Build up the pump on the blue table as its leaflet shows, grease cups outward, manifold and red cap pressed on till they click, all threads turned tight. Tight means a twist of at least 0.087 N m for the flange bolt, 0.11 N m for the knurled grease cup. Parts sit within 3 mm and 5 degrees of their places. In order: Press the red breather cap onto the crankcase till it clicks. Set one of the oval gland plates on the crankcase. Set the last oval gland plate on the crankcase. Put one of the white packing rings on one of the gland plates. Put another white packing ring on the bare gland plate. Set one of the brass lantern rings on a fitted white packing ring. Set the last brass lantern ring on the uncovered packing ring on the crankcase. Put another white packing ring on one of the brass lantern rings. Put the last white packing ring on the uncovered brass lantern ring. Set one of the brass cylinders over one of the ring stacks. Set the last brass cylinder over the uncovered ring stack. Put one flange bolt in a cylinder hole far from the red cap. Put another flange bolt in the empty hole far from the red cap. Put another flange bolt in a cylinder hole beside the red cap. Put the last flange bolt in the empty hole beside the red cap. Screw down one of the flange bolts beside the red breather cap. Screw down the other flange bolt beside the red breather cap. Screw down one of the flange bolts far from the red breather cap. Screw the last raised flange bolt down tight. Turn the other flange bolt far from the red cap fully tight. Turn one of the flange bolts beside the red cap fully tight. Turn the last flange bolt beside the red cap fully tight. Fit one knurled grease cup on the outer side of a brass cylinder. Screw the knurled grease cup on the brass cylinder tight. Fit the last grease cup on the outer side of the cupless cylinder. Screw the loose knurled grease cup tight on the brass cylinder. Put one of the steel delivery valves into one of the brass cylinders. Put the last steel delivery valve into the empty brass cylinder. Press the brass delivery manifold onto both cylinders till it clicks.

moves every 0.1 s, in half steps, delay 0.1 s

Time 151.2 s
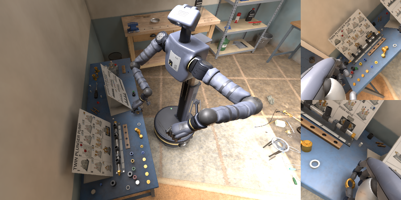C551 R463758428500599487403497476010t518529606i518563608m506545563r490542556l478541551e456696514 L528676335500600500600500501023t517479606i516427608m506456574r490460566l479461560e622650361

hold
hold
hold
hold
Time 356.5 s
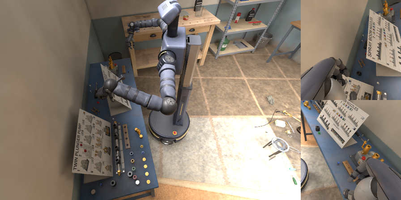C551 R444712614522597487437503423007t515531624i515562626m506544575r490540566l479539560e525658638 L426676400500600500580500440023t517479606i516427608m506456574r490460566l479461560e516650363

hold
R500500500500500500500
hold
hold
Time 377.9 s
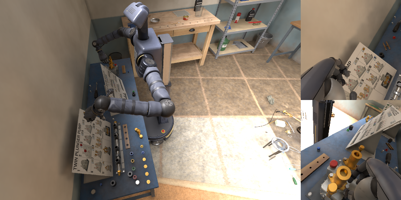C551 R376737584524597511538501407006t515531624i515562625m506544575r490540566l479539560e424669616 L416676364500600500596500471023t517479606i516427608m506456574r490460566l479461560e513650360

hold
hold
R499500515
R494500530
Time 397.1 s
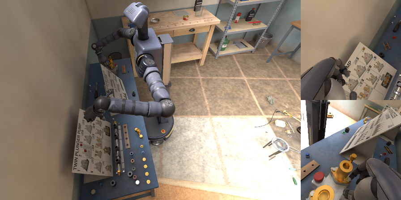C551 R376737571524597510538500407010t515531624i514569627m506544575r490540566l479539560e422671614 L416676364500600500596500471023t517479606i516427608m506456574r490460566l479461560e514650360

R507502476i502489498
R529500484i500498499
R526500507i499502500
R505498525
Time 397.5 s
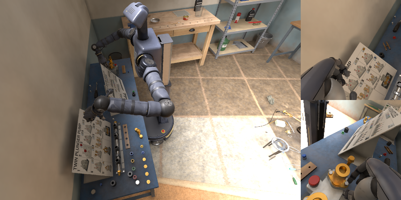C551 R379737568524597510538500407006t515531624i515561625m506544575r490540566l479539560e423670615 L415676364500600500596500471023t517479606i516427608m506456574r490460566l479461560e513650360

R488500529
R477502519
R475502497i501491499
R482502481i502488498e481504486
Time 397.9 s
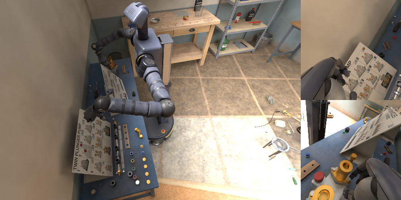C551 R376737571524597510538500407010t515531624i514569626m506544575r490540566l479539560e422671614 L416676364500600500596500471023t517479606i516427608m506456574r490460566l479461560e514650360

R507502476i502489498e496496499
R529500484i500497499
R526498507i499501500
R507498525i499503501
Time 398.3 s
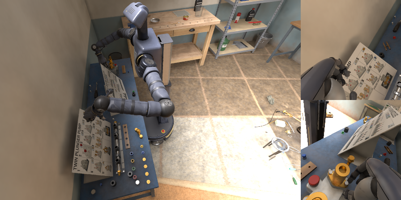C551 R379737568524597510538500408006t515531624i516561625m506544575r490540566l479539560e423670615 L415676364500600500596500471023t517479606i516427608m506456574r490460566l479461560e513650360

R488500529
R477502519
R475502499i501492498
R482502481i502488498
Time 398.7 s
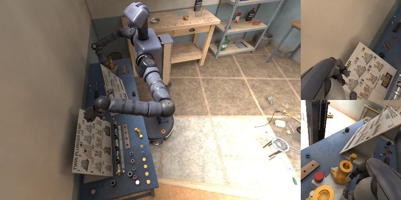C551 R376737571524597510538500407010t515531624i514569627m506544575r490540566l479539560e421670614 L416676364500600500596500471023t517479606i516427608m506456574r490460566l479461560e514650360

R507502476i502489498
R529500482i500497499
R527498492i499501500
R511498496i499503501
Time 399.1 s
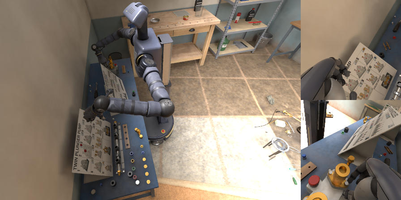C551 R379737567524597510538500407006t515531624i516560625m506544575r490540566l479539560e423670615 L415676364500600500596500471023t517479606i516427608m506456574r490460566l479461560e513650360

hold
Ri500501500
hold
hold
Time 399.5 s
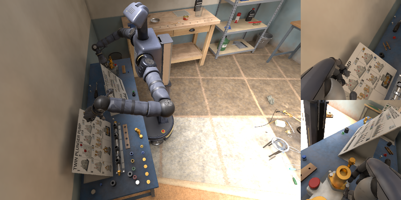C551 R379737567524597510538500407006t515531624i515562625m506544575r490540566l479539560e423670615 L415676364500600500596500471023t517479606i516427608m506456574r490460566l479461560e513650360

R499500516
R496502529
R488502529
R480502521
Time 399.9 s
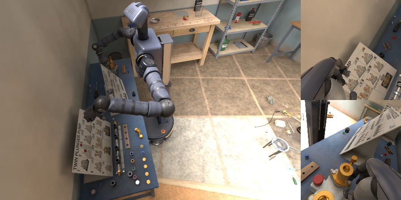C551 R378737571524597509538500408010t515531624i515570626m506544575r490540566l479539560e423670615 L416676364500600500596500471023t517479606i516427608m506456574r490460566l479461560e514650360

R477502499i501492499
R482502481i501487498
R505502476i501488498
R529500484i500497499
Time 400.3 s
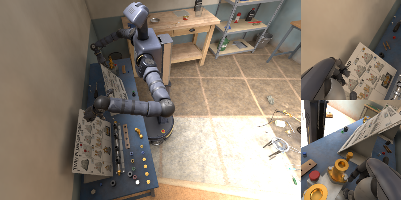C551 R376737568524597510538500407006t515531624i516560625m506544575r490540566l479539560e421671613 L415676364500600500596500471023t517479606i516427608m506456574r490460566l479461560e514650360

R526500507i500502500
R507498525
R490500529i500502500
R478502521
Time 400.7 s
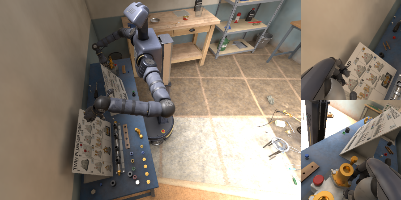C551 R378737571524597510538500408010t515531624i515570626m506544575r490540566l479539560e423670615 L416676364500600500596500471023t517479606i516427608m506456574r490460566l479461560e513650360

R475502499i500492499
R479502480i501487498
R505502476i501488498
R529500484i500496499e513488514
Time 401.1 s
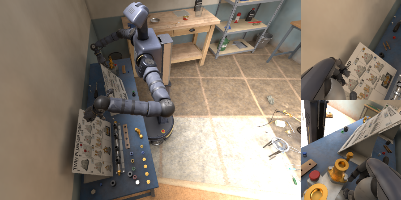C551 R376737568524597510538500407006t515531624i516560625m506543575r490540566l479539560e421672613 L415676364500600500596500471023t517479606i516427608m506456574r490460566l479461560e513650360

R526498507i500501500
R507498525i500503501
R488500529
R477502519
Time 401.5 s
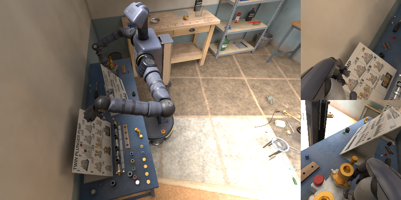C551 R378737571524597510538500408010t515531624i515570627m506544575r490540566l479539560e423670615 L416676364500600500596500471023t517479606i516427608m506456574r490460566l479461560e514650360

R475502497i500492498
R481502479i500487498
R507502476i501488497
R530500486i500497499
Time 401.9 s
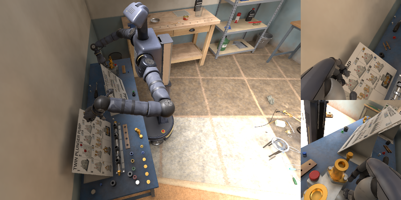C551 R376737568524597510538500407006t515531624i516560625m506544575r490540566l479539560e421671613 L415676364500600500596500471023t517479606i516427608m506456574r490460566l479461560e514650360

R526498507i500501500
R505498525i499503501
R488500529i500502501
R477502519
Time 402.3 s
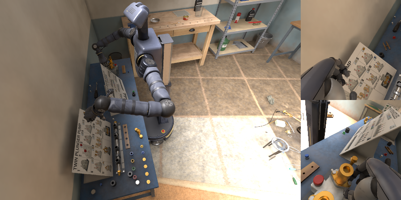C551 R378737571524597510538500408011t515531624i514570627m506544575r490540566l479539560e423670615 L416676364500600500596500471023t517479606i516427608m506456574r490460566l479461560e514650360

R475504497i501491499
R482504481i501487498
R507502476i501489497
R529500484i500497499
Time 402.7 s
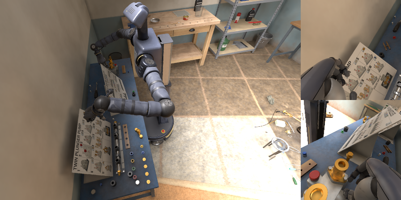C551 R376737568524597510538500407006t515531624i516560625m506544575r490540566l479539560e421671613 L415676364500600500596500471023t517479606i516427608m506456574r490460566l479461560e514650360

R526498507i500502500
R505498525
R488500529i500502500
R477502519
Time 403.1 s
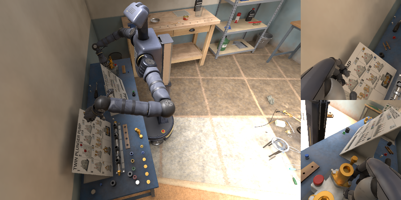C551 R378737571524597510538500408010t515531624i515570626m506544575r490540566l479539560e423670615 L416676364500600500596500471023t517479606i516427608m506456574r490460566l479461560e514650360

R475502499i500492499
R482502481i501487498
R507502476i501488498
R529500484i500496499e513488514
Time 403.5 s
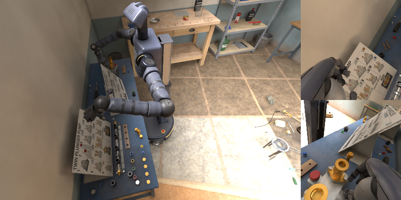C551 R376738568524597510538500407006t515531624i516560625m506543575r490540566l479539560e421672613 L415676364500600500596500471023t517479606i516427608m506456574r490460566l479461560e514650360

R526498505i500501500
R505498525i500503501
R488500529
R478502521
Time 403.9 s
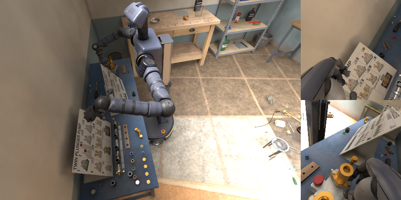C551 R378737571524597510538500408010t515531624i515570627m506544575r490540566l479539560e423670615 L416676364500600500596500471023t517479606i516427608m506456574r490460566l479461560e514650360

R475502497i500492498
R481502479i500487497
R507502476i501488497
R529500482i500497500
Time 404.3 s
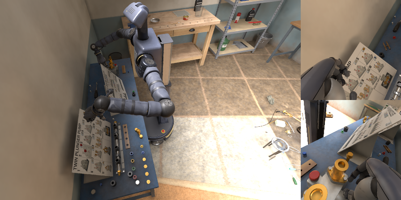C551 R376737568524597510538500407006t515531624i516560625m506544575r490540566l479539560e421671613 L415676364500600500596500471023t517479606i516427608m506456574r490460566l479461560e514650360

R527498492i500501501
R512498498i499503501
Ri500502500
hold
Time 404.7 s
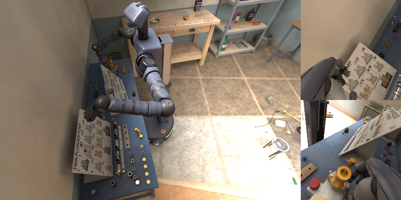C551 R379737567524597510538500407006t515531624i515562625m506544575r490540566l479539560e423670615 L416676364500600500596500471023t517479606i516427608m506456574r490460566l479461560e513650360

hold
hold
R499500515
R496502529
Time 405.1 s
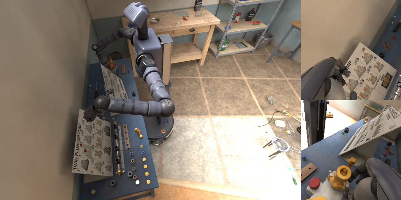C551 R379737568524597510538500408006t515531624i516562625m506544575r490540566l479539560e423670615 L416676364500600500596500471023t517479606i516427608m506456574r490460566l479461560e514650360

R488502529
R479502519
R475502499i500491499
R480502482i501487498
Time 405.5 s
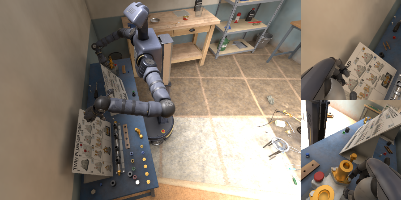C551 R376737571524597510538500408010t515531624i514570627m506544575r490540566l479539560e422671614 L416676363500600500596500471023t517479606i516427608m506456574r490460566l479461560e514650360

R505502476i501488498
R529500484i500497499
R526498507i500502500
R507498525
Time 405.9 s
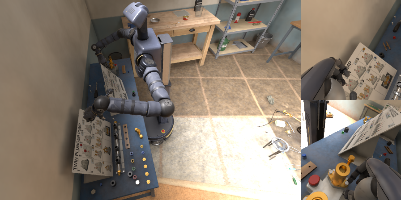C551 R379737568524597510538500408006t515531624i515561625m506544575r490540566l479539560e423671615 L415676364500600500596500471023t517479606i516427608m506456574r490460566l479461560e513650360

R490500529i500502500
R477502519i500498500
R475502497i500492499
R479502480i501487498
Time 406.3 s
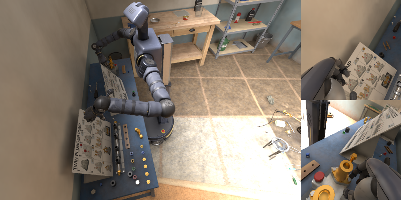C551 R376737571524597510538500407010t515531624i514570627m506544575r490540566l479539560e422671614 L416676364500600500596500471023t517479606i516427608m506456574r490460566l479461560e514650360

R505502476i501488498e496496499
R529500484i500497499
R526498507i500501500
R507498525i500503500
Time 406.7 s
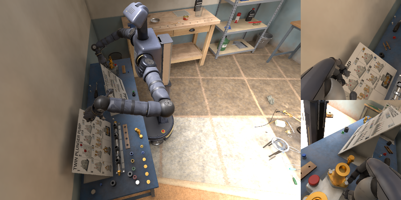C551 R379737568524597510538500408006t515531624i515561625m506544575r490540566l479539560e423670615 L415676364500600500596500471023t517479606i516427608m506456574r490460566l479461560e513650360

R488500529i500502500
R478502521
R475502499i500492499
R481502479i501487498
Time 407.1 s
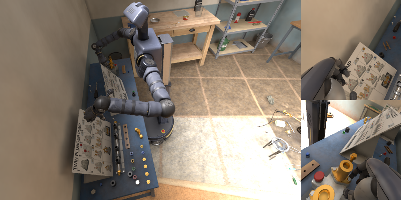C551 R376737571524597510538500407010t515531624i515570626m506544575r490540566l479539560e421671614 L416676364500600500596500471023t517479606i516427608m506456574r490460566l479461560e514650360

R507502476i501488498
R529500484i500496499
R526498507i500501500
R507498525i500503501
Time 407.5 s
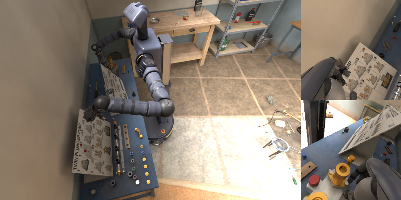C551 R379737568524597510538500408006t515531624i516561625m506544575r490540566l479539560e423670615 L415676364500600500596500471023t517479606i516427608m506456574r490460566l479461560e513650360

R488500529
R477502519i500498500
R475504497i500492498
R482504481i500488498
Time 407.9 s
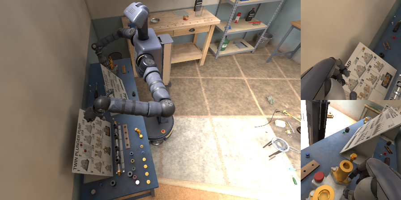C551 R376737571524597510538500407010t515531624i514569627m506544575r490540566l479539560e422671614 L416676364500600500596500471023t517479606i516427608m506456574r490460566l479461560e514650360

R505502476i501489497
R529498484i500497499
R526498507i500501500
R505498525
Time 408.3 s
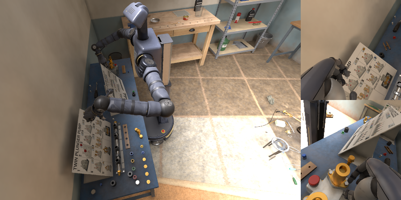C551 R379737568524597510538500407006t515531624i515561625m506544575r490540566l479539560e423671615 L415676364500600500596500471023t517479606i516427608m506456574r490460566l479461560e513650360

R488500529i500501501
R477502519
R475504499i501492499
R482504481i501487498
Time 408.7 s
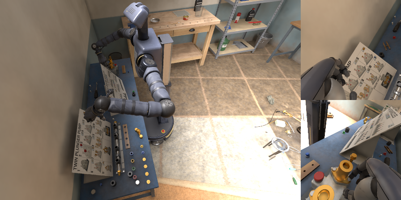C551 R376737571524597510538500407010t515531624i515569627m506544575r490540566l479539560e422671614 L416676363500600500596500471023t517479606i516427608m506456574r490460566l479461560e514650360

R507502476i501488497
R529498484i500496499
R526498507i500502500
R507498525e504484509
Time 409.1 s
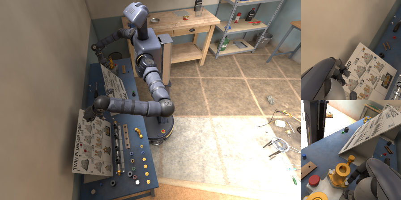C551 R379737568524597510538500407006t515531624i516561625m506544575r490540566l479539560e423671615 L415676364500600500596500471023t517479606i516427608m506456574r490460566l479461560e513650360

R488500529i500502500e496492501
R477502519
R475504497i500492499
R479502480i501487498
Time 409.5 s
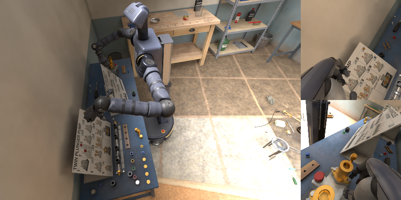C551 R376737571524597510538500407010t515531624i515570627m506544575r490540566l479539560e421671614 L416676364500600500596500471023t517479606i516427608m506456574r490460566l479461560e514650360

R507502476i501488498
R531498481i500497499
R529498492i500502500
hold
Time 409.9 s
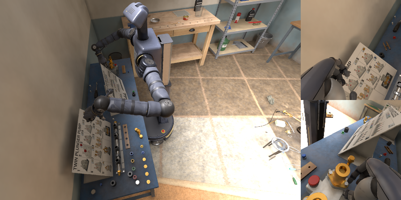C551 R379737567524597510538500407006t515531624i516560625m506544575r490540566l479539560e423670615 L415676364500600500596500471023t517479606i516427608m506456574r490460566l479461560e513650360

hold
hold
hold
hold
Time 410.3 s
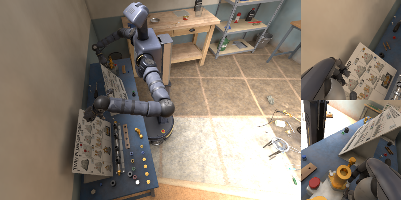C551 R379738567524597510538500407006t515531624i516562625m506544575r490540566l479539560e423670615 L415676364500600500596500471023t517479606i516427608m506456574r490460566l479461560e513650360

R499500515
R494500530
R486502530
R480502521
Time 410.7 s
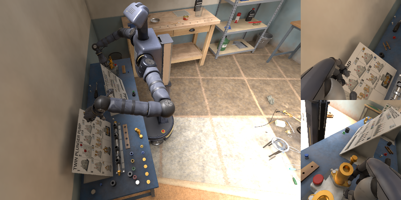C551 R378737571524597509538499408011t515531624i515570626m506544575r490540566l479539560e423670615 L416676364500600500596500471023t517479606i516427608m506456574r490460566l479461560e513650360

R477502499i500491499
R482502481i501487498
R507502476i501488498
R529500484i500497499
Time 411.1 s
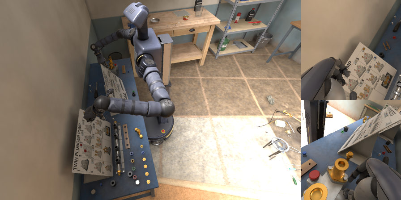C551 R376738568524597510538500407006t515531624i516560625m506543575r490540566l479539560e421672613 L415676364500600500596500471023t517479606i516427608m506456574r490460566l479461560e513650360

R526500507i500502500
R507498525
R488500529i500502501
R478502521
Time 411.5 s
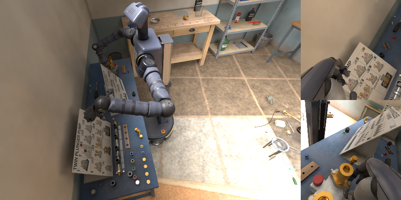C551 R378737571524597510538500408010t515531624i515570627m506544575r490540566l479539560e423671615 L416676363500600500596500471023t517479606i516427608m506456574r490460566l479461560e513650360

R475504499i500492499
R482504481i501488498
R507502476i501488497
R529498484i500497499
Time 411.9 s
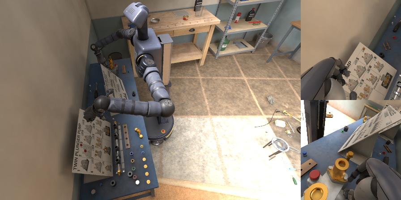C551 R376738568524597510538500407006t515531624i516561625m506544575r490540566l479539560e421672613 L415676364500600500596500471023t517479606i516427608m506456574r490460566l479461560e513650360

R526498507i500501500
R507498525i500503501e506486509
R488500529
R478502521
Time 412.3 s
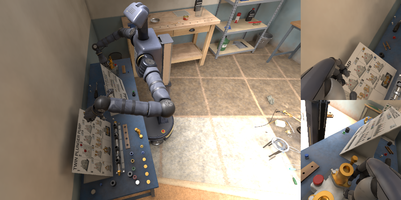C551 R378737571524597510538500408011t515531624i515570627m506544575r490540566l479539560e423670615 L416676364500600500596500471023t517479606i516427608m506456574r490460566l479461560e514650360

R477504499i501491498
R482502481i501487497
R507502476i501488497
R529500484i500496499
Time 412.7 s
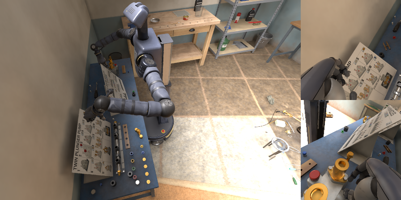C551 R376738568524597510538500407006t515531624i516560624m506544575r490540566l479539560e421671613 L415676364500600500596500471023t517479606i516427608m506456574r490460566l479461560e514650360

R526498507i499501501
R505498525i499503501
R488500529i500502501
R480504521
